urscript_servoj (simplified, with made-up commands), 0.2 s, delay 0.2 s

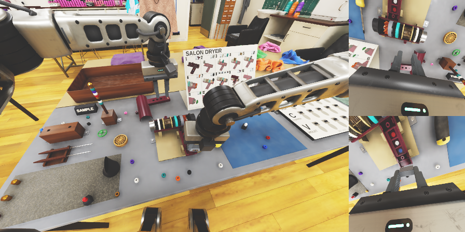R joints 101 32 -108 131 -99 70 96, 315 -67 98, 11 10 -99, 7 -99 -9, 36. L joints 103 19 -99 81 -77 88 -105, 490 58 185, 0 0 -100, -25 97 0, 25. Torso joints 386. Base. Head 1 47. Camera 120 2 457, 68 2 -73, 2 -100 0
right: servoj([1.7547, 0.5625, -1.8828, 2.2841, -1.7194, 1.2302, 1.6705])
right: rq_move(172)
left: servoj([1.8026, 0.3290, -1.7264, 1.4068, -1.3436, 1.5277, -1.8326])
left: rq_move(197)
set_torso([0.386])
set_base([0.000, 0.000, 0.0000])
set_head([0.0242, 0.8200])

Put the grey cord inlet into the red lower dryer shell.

right: servoj([1.7111, 0.5354, -1.9185, 2.2587, -1.8145, 1.1933, 1.5090])
right: rq_move(195)
left: servoj([1.8026, 0.3278, -1.7268, 1.4057, -1.3435, 1.5283, -1.8316])
set_base([0.000, 0.000, 0.0003])
